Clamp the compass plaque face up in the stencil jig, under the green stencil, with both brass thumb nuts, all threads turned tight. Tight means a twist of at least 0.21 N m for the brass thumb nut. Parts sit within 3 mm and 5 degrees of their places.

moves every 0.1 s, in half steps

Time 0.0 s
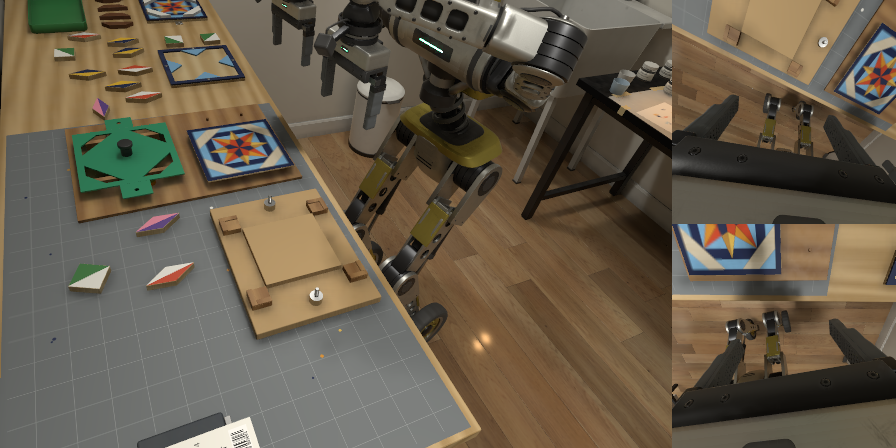C544 R491633529500600500439500579110e500564599 L520613439500600500439500579110e590570422

L500500500500500500460
L491506514505496502460
L477516534513492504460
L460530559523484510460
L445542582532478515461
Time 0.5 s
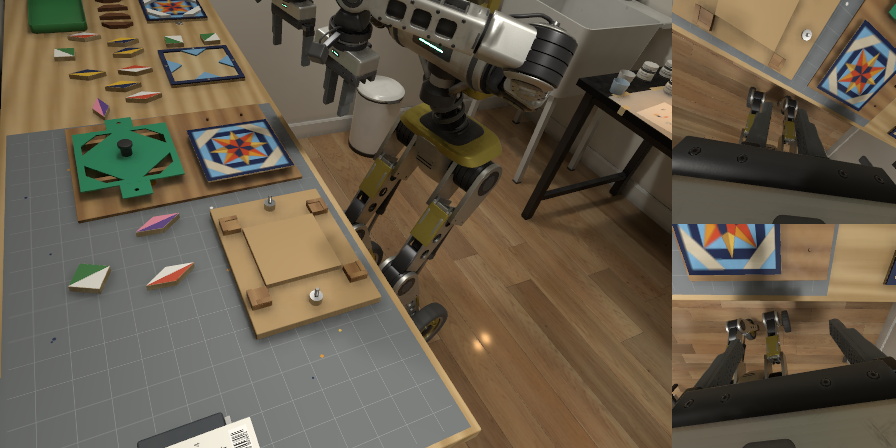C544 R491633529500600500439500579110e500564599 L516617446496599509434490575030e587573422

L438544599540472513500e466530499
L437540609548466509500e462532501
L441530618555458501500e462538501
L447520624563452492500e464544500
L453512623569448485500e468548499
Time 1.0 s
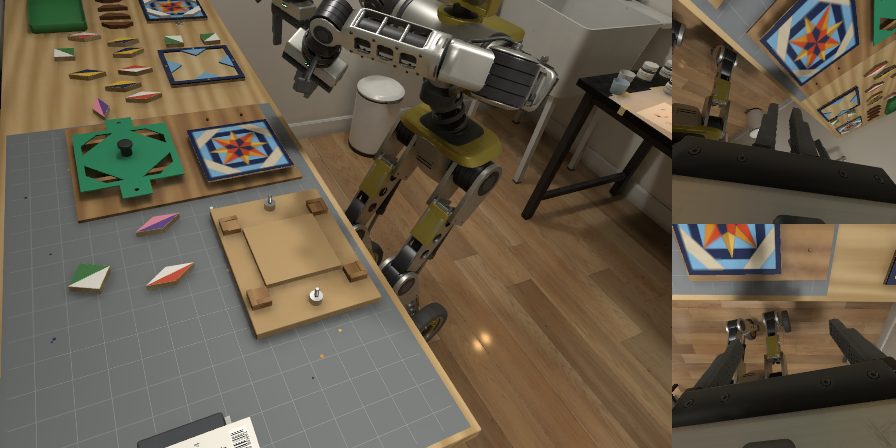C544 R491633529500600500439500579110e500564599 L500626475482586548415462536016e577582422

L457504619570446480500e472546499
L460498606571444472500e475546499
L460494593570442466500e475540504
L460494579568444461500
L460494566564446458500
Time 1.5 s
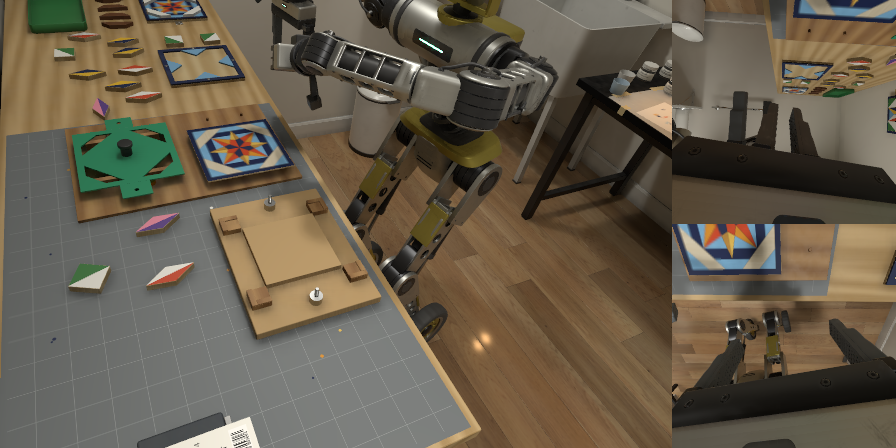C544 R491633529500600500439500579110e500564599 L487626504464547580407492463016e570593423

L458500553562446455500
L456508545561444453500
L453522535559442454500
L453534526557440453500
L455548517553438455500
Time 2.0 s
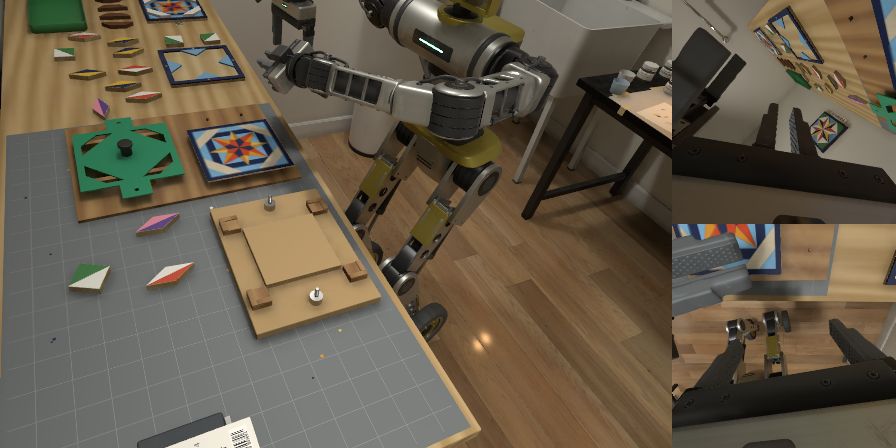C544 R491633529500600500439500579110e500564599 L476630513440526575441550436016e564601426

L459562508551434458500
L469574500546428463500
L480582492543424466500e470572533
L501584484541422470500
L519582477541420475500
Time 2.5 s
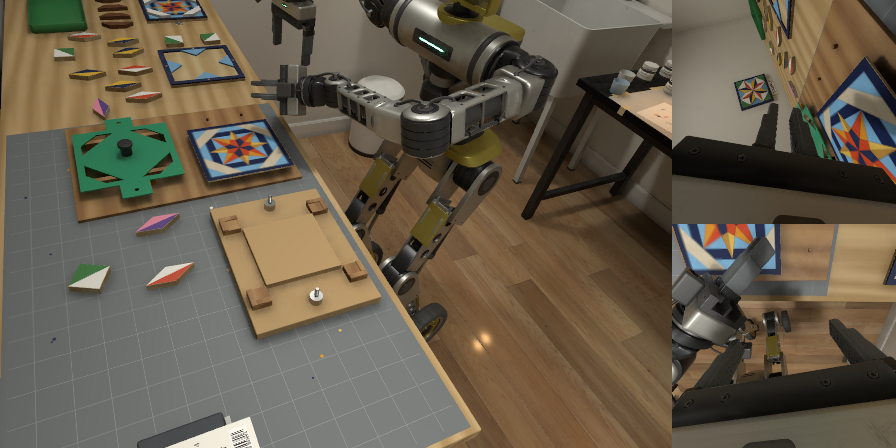C544 R491633529500600500439500579110e500563599 L470650513410527535506586450016e556617434

L542574472541418479500
L560566467540418482500e495600552
L577554465536420486500e499586555
L586542467529426492500
L580528472522438495500
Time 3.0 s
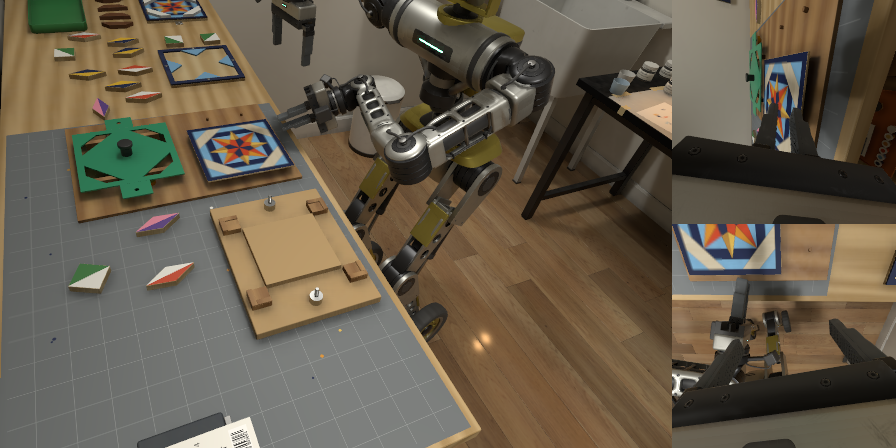C544 R491633529500600500439500579110e500564599 L490667505412540475540592506016e556642447

L563520479517452498500
L538510487509470500500
hold
L501500497
hold
hold
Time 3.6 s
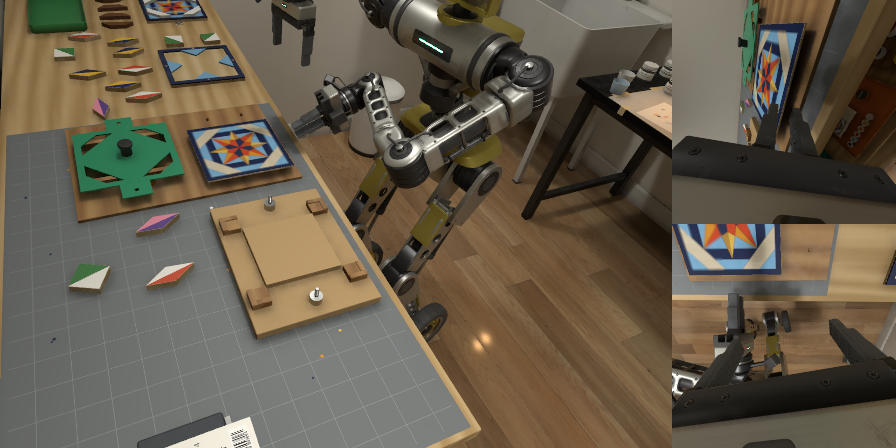C544 R491633529500600500439500579110e500564599 L497669503418542462538591518016e557649453

hold
hold
L497500499
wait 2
L496500497
L485508492
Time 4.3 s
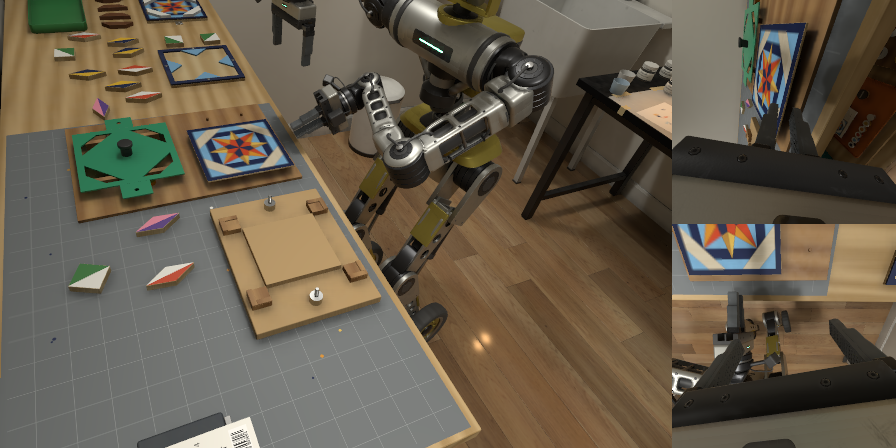C544 R491633529500600500439500579110e500564599 L496670502418542462538591518016e557649453

L469516484
L463520481
L461520482
L468516485
L474512489
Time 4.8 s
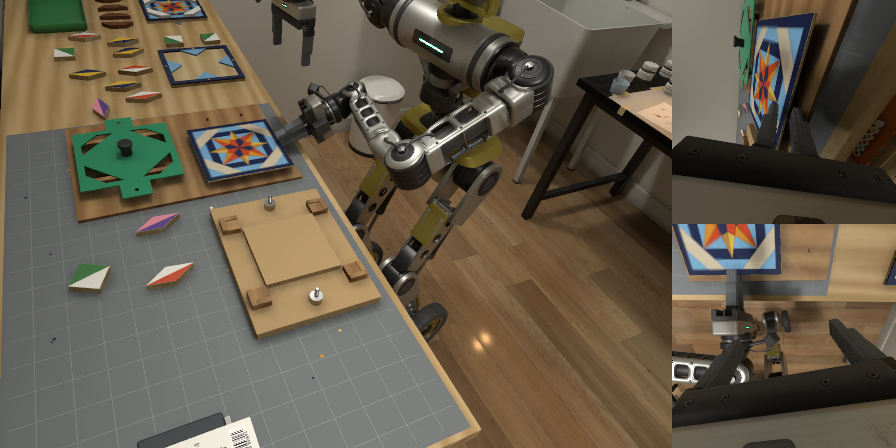C544 R491633529500600500439500579110e500564599 L487674498418542462538591518016e558649451

L486508494
hold
L500500500
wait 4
L503500501
hold
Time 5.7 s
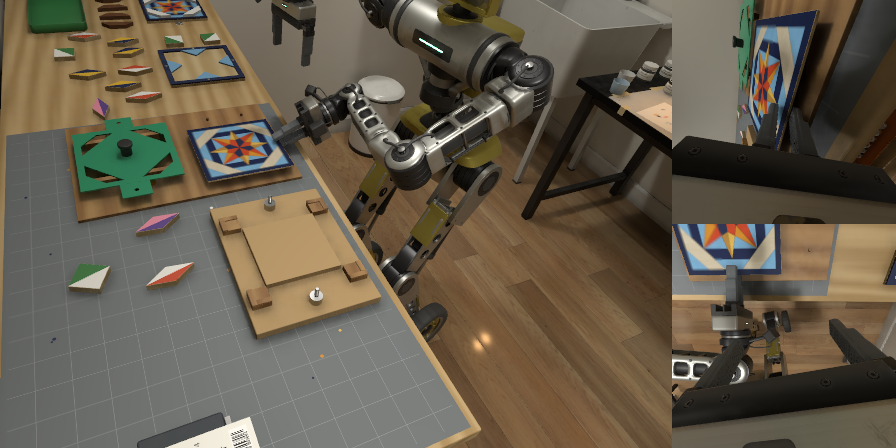C544 R491633529500600500439500579110e500564599 L486675497418542462538591518016e558649451

hold
hold
L500500500499500498484
hold
hold
L500502500502500499500
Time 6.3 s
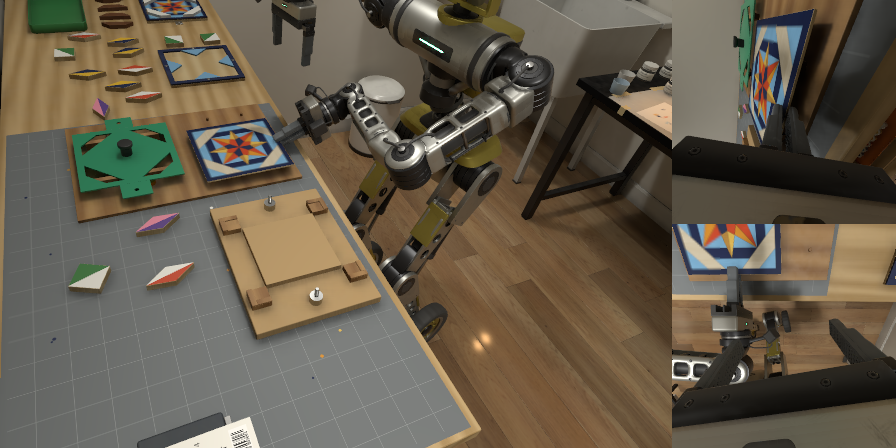C544 R491633529500600500439500579110e500564599 L486675497418542462538591517007e558649451

L500494500499500503500
L501480502495500512500e494490501
L503472501490500521500e492488502
L503472501489500526500e495492503
L502466499489500526500
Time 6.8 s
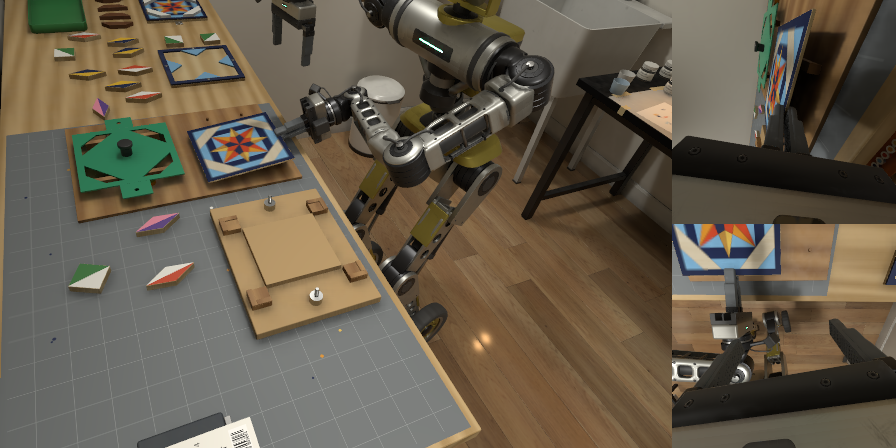C544 R491633529500600500439500579110e500564599 L486670497413529460526596512004e557647451

L502450495490500521500
L513452469493500513500
L533470425
L547490395e551476397
L552496383498500501500e566470392
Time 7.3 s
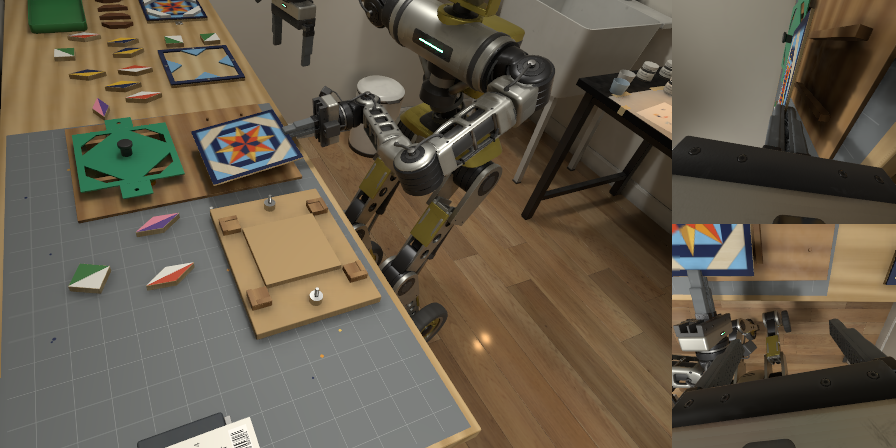C544 R491633529500600500439500579110e500564599 L492661483410515459513599506002e562642438

L552500383e579468396
L552500383e590464404
L553500385498500501500e602462414
L553500385e610458425
L552500383e620456436
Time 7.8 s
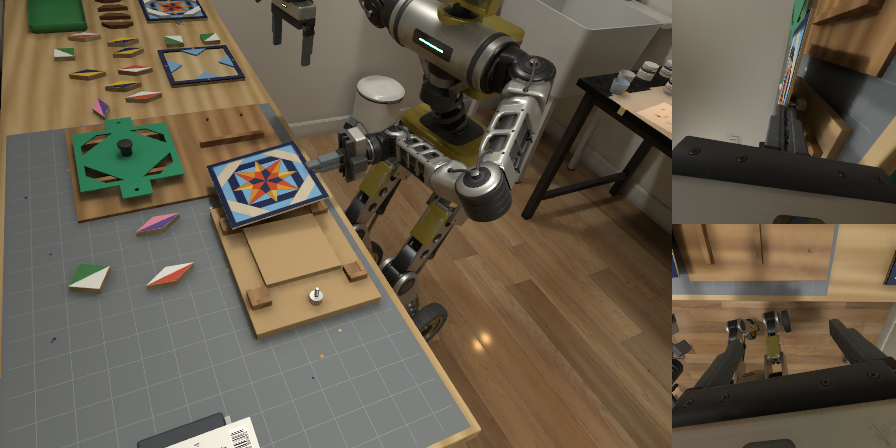C544 R491633529500600500439500579110e500564599 L505661456410514459513599505002e588632413

L552500383499500498500e628450448
L552500386497500499500e628456466
L550498391e622458480
L541504409
L527512439
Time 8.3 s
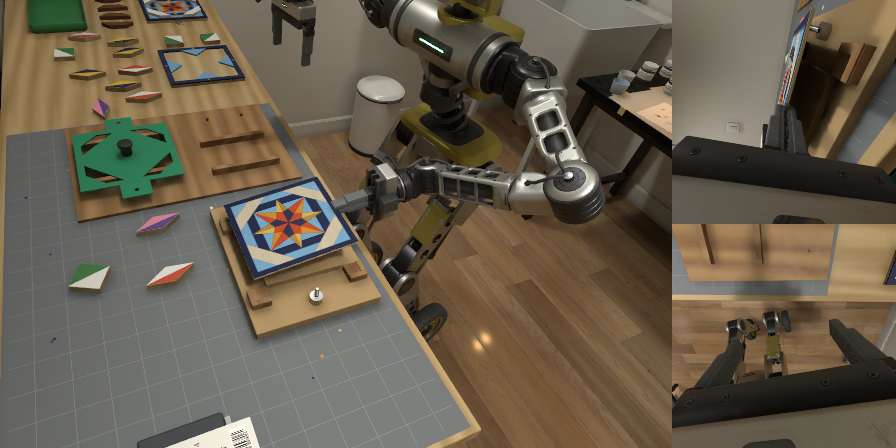C544 R491633529500600500439500579110e500564599 L520661424410514460514599504002e620621405

L515514468
hold
hold
hold
L500506500498500501500
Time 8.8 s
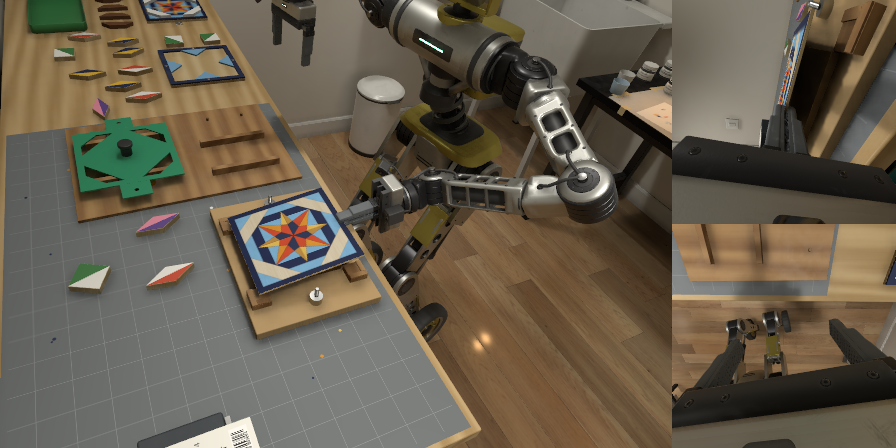C544 R491633529500600500439500579110e500564599 L522663420410514459514599504002e624621405

L500514500
L499518498498502501500
L500514500
L499508503
L496504506
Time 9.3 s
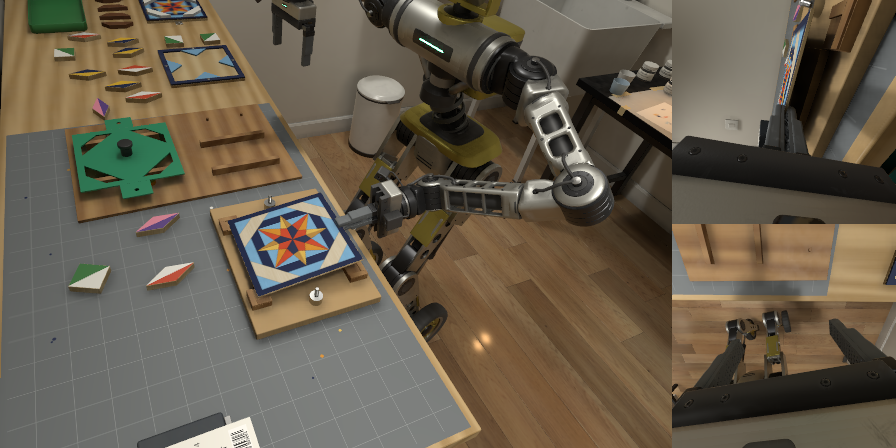C544 R491633529500600500439500579110e500564599 L522666420409513460513599502002e623623406

L498504505503500501500
L499508503505500502500
L499512498
L499516498
L499520498
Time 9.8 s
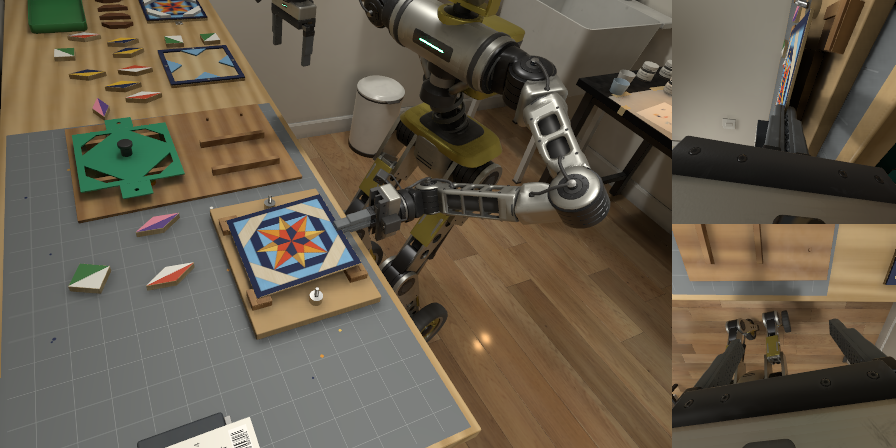C544 R491633529500600500439500579110e500564599 L521669420409512460511599505002e622625406

L499524498
L499522498
L501518497e491500500
L502512499
L502508499
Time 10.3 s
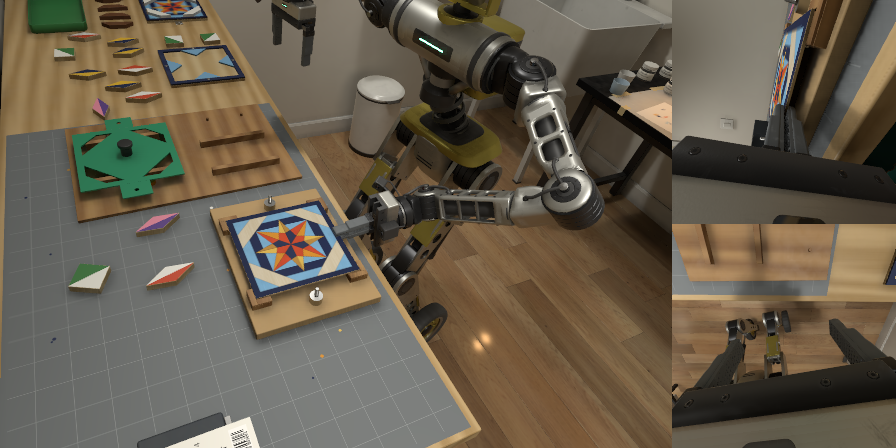C544 R491633529500600500439500579110e500564599 L521673420409512460511599504003e620626406

hold
L500504500
hold
hold
L499502498501498497510
L499502498501498497506
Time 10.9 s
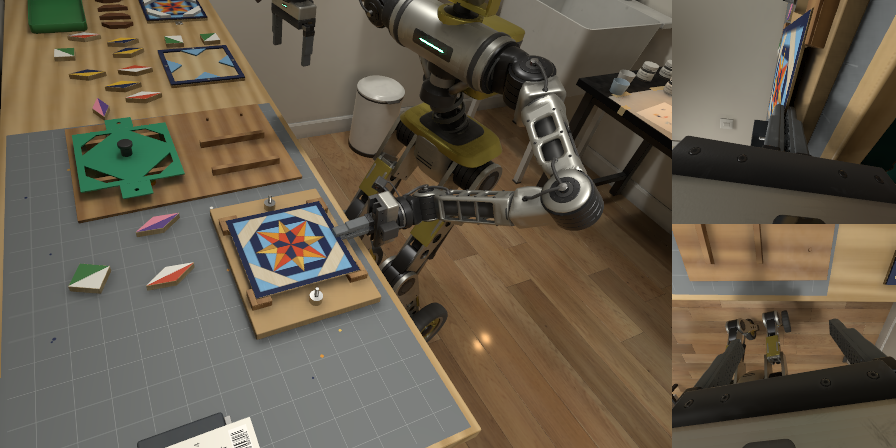C544 R491633529500600500439500579110e500564599 L521673420409512460511599505005e620627406

hold
L499502498501500497500
hold
L505502502
L512498505
